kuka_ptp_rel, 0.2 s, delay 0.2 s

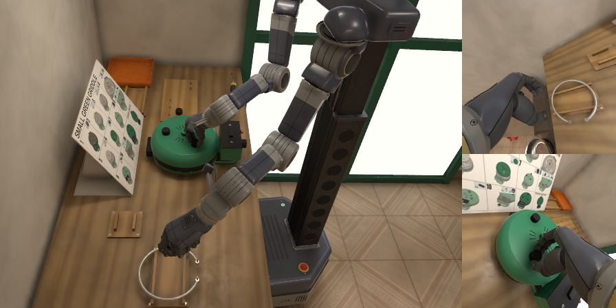R joints -65 28 22 67 -47 -101 99, 413 27 122, 0 0 -100, 52 -86 0, 20, tips 15 28 124, 24 64 125, 5 62 124, -10 40 62, -21 39 55. L joints 32 33 17 77 14 -80 -39, 500 504 208, 0 0 -100, -99 -16 0, 42, tips 15 -18 124, 23 -75 126, 6 -75 125, -10 -40 66, -21 -39 60. Torso joints 746. Base. Camera 548 1085 1092, -18 -70 -69, -98 17 8

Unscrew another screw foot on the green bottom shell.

R: PTP_REL {A1 2.52, A2 -7.89, A3 -1.93, A4 9.06, A5 7.59, A6 11.72, A7 -20.38}
R: GRIP(5.1)
R: SET_ring({ring_x 0.1, ring_y 1.0, ring_z -1.7})
R: SET_little({little_x 0.0, little_y 0.6, little_z -1.3})
L: PTP_REL {A1 0.06, A2 0.04, A3 0.02, A4 -0.09, A5 0.04, A6 0.01, A7 -0.07}
L: GRIP(42.0)
